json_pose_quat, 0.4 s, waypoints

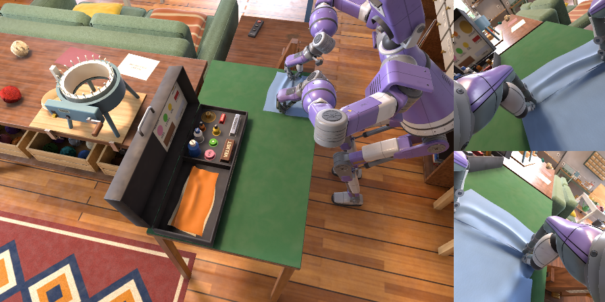R 451 -91 14, 1 4 -100, 100 -8 1, 0, tips 16 32 123, 21 45 124, 4 43 124, -12 47 121. L 464 87 13, 1 -5 -100, -100 8 -2, 0, tips 14 -37 122, 21 -43 123, 4 -42 122, -13 -47 122. Base. Camera 498 1028 1096, 13 -53 -84, -98 -18 -4
{"right": {"position": [0.451, -0.091, 0.014], "rotation": [0.011, -0.735, -0.677, -0.019], "gripper": 0.000, "thumb": [0.016, 0.032, 0.123], "index": [0.021, 0.045, 0.124], "middle": [0.004, 0.043, 0.124], "ring": [-0.012, 0.047, 0.121]}, "left": {"position": [0.464, 0.087, 0.013], "rotation": [0.011, 0.677, -0.735, 0.021], "gripper": 0.000, "thumb": [0.014, -0.037, 0.122], "index": [0.021, -0.043, 0.123], "middle": [0.004, -0.042, 0.122], "ring": [-0.013, -0.047, 0.122]}, "base": [0.000, 0.000, 0.000]}

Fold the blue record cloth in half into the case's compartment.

{"right": {"position": [0.451, -0.092, 0.014], "rotation": [0.011, -0.736, -0.677, -0.018], "thumb": [0.019, 0.066, 0.108], "index": [0.018, 0.027, 0.113], "middle": [0.005, 0.037, 0.119], "ring": [-0.012, 0.047, 0.122]}, "left": {"position": [0.465, 0.088, 0.013], "rotation": [0.012, 0.678, -0.735, 0.020], "thumb": [0.019, -0.064, 0.109], "index": [0.018, -0.028, 0.115], "middle": [0.005, -0.037, 0.120]}}
